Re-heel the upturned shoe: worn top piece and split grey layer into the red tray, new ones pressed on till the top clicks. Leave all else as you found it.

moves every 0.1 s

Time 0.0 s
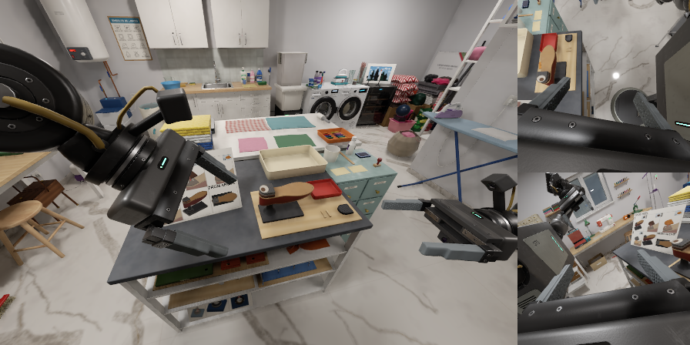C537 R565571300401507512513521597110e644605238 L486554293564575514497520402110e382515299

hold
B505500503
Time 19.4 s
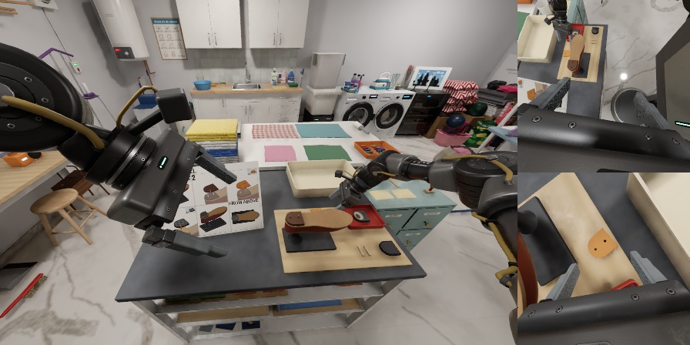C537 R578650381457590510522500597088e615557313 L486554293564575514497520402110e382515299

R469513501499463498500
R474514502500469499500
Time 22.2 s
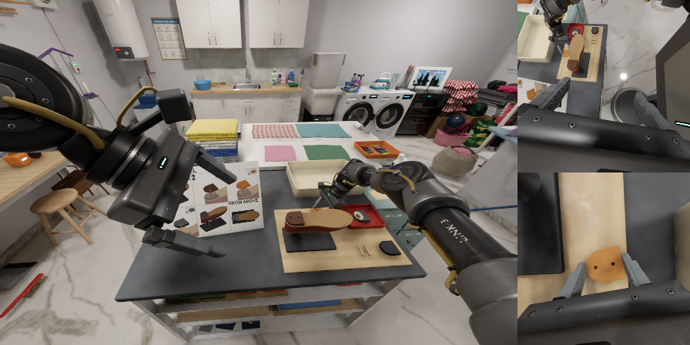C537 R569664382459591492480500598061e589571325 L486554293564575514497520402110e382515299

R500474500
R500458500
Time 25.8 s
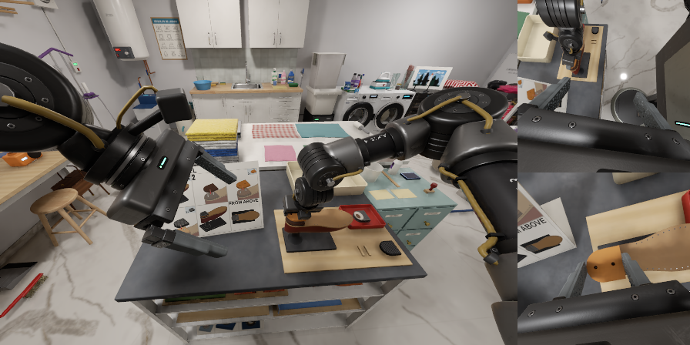C537 R531625350499591542600499505061e585532323 L486554293564575514497520402110e382515298

R500509500
R500508499
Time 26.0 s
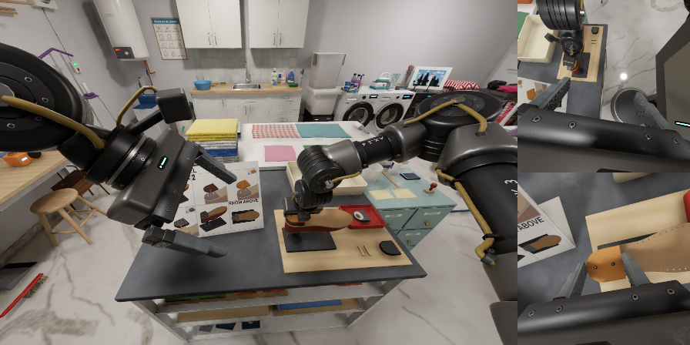C537 R531627350499591542600499505061e584533324 L486554293564575514497520402110e382515299

R500507500
hold
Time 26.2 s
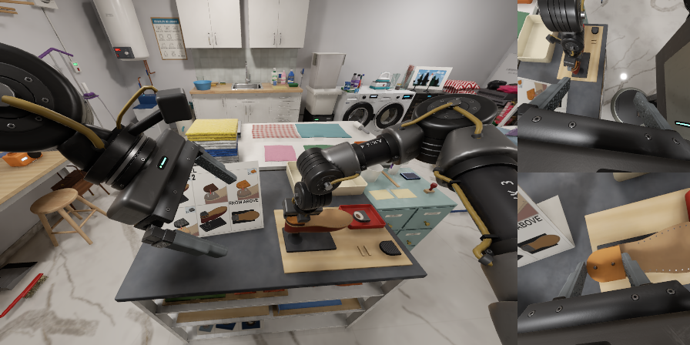C537 R531628350499591542600499505061e584534324 L486554293564575514497520402110e382515298

hold
R500501499500500500512
hold
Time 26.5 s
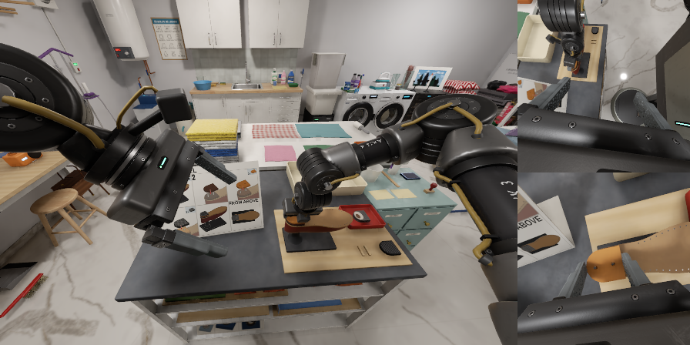C537 R531628351499591542600499505061e584535324 L486554293564575514497520402110e382515299

hold
R500501500
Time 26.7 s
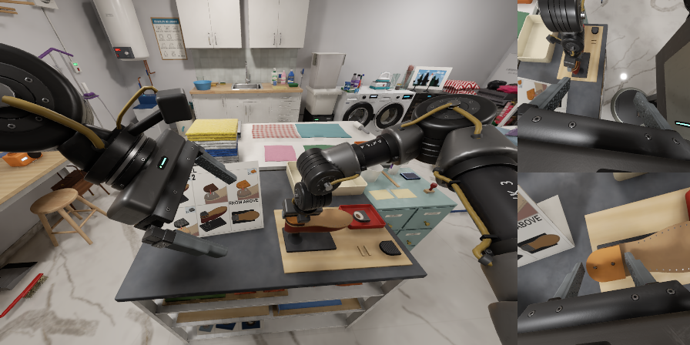C537 R531628350499591542600499505073e584535324 L486554293564575514497520402110e382515299

hold
hold
hold
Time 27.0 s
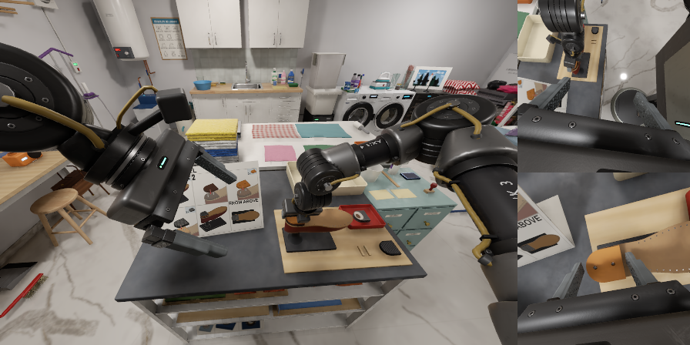C537 R531628350499591542600499505073e584535324 L486554293564575514497520402110e382515299

R504492500
R510486499500500500516
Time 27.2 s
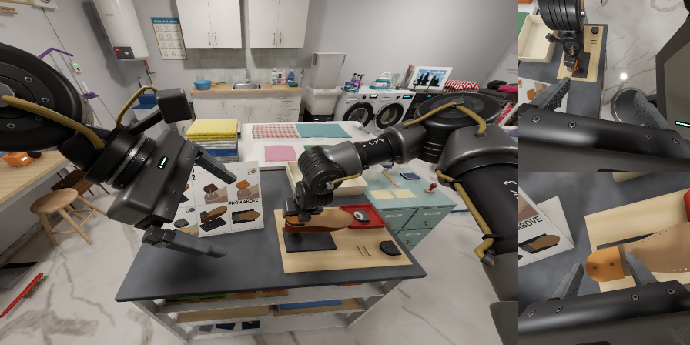C537 R532626350499590543600499505073e585534324 L486554293565575514497520402110e382515298

R523484497501499501500
R536486495
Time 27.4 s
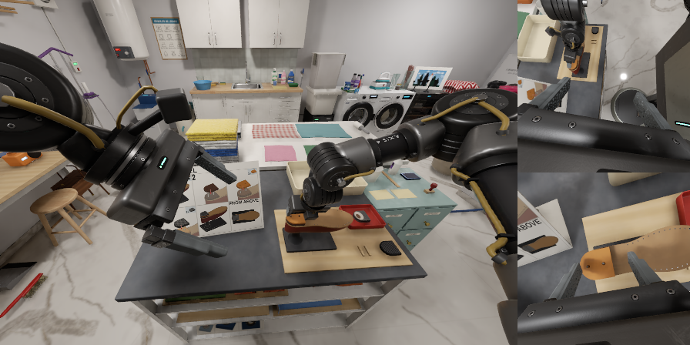C537 R538623350498590543600500505086e591532322 L486554293565575514497520402110e383515298

R548490495e551494478
R554494494501500500500e556498473
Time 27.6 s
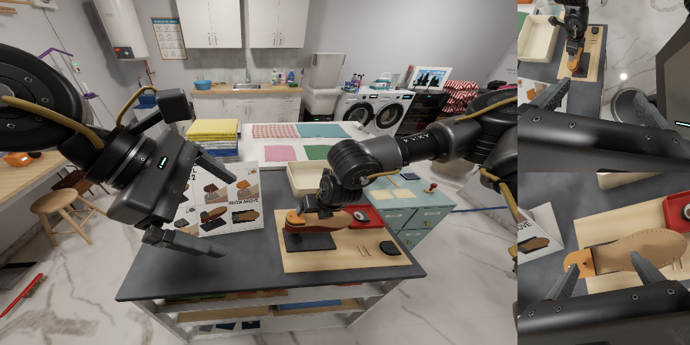C537 R548621348497590544600500506089e601531317 L486554293565575514497520402110e382515299

R556495494e559504468
R556495494501500500500e559508463
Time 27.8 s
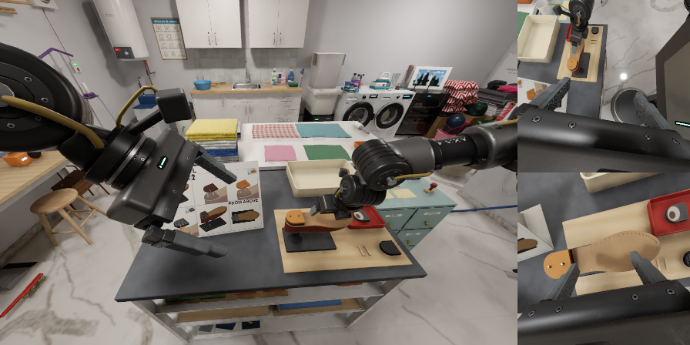C537 R559620347497590544600500506089e613531310 L486554293565575514497520402110e382515298

R555495494501500500500e557508458
R556496494501500500500
